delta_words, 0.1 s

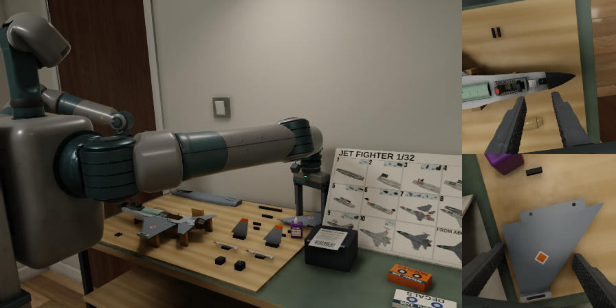R 250 491 1208, 0 100 0, -56 0 83, 106. L -404 388 1331, 0 100 0, -81 0 58, 40. Base. Camera 1315, -1 20 98, 100 6 0

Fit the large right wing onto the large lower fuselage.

R right 0 close 3 L right 0 B500500500
